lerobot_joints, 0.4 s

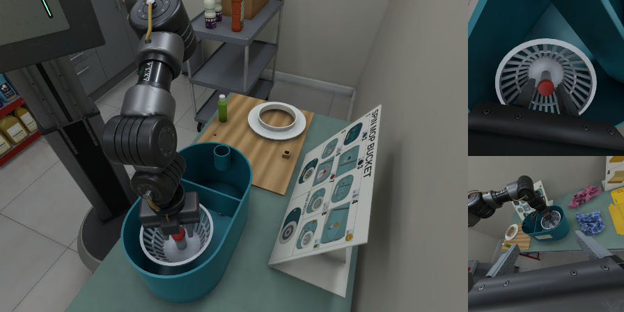R joints 73 65 -43 144 -62 0 -44, 442 -199 460, 47 69 -55, 66 -69 -30, 110. L joints 84 -1 -109 46 -72 9 110, 627 88 140, 0 0 -100, 49 87 0, 42. Torso joints 916. Base. Camera 931 16 705, -54 41 -74, 60 80 0
{"right_j1.pos": 73.5, "right_j2.pos": 65.3, "right_j3.pos": -42.6, "right_j4.pos": 143.8, "right_j5.pos": -62.3, "right_j6.pos": 0.1, "right_j7.pos": -43.7, "right_grip.pos": 100, "left_j1.pos": 84.1, "left_j2.pos": -1.3, "left_j3.pos": -109.4, "left_j4.pos": 46.2, "left_j5.pos": -72.0, "left_j6.pos": 8.8, "left_j7.pos": 110.3, "left_grip.pos": 39, "t1.pos": 915.6, "forward.pos": 0.0, "left.pos": 0.0, "turn_left.pos": 0.0}

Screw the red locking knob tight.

{"right_j1.pos": 73.5, "right_j2.pos": 65.3, "right_j3.pos": -42.6, "right_j4.pos": 143.8, "right_j5.pos": -62.3, "right_j6.pos": 0.0, "right_j7.pos": -43.6, "right_grip.pos": 100, "left_j1.pos": 83.9, "left_j2.pos": -1.1, "left_j3.pos": -108.9, "left_j4.pos": 46.4, "left_j5.pos": -72.2, "left_j6.pos": 8.4, "left_j7.pos": 111.7, "left_grip.pos": 24, "t1.pos": 915.6, "forward.pos": 0.0, "left.pos": 0.0, "turn_left.pos": 0.0}
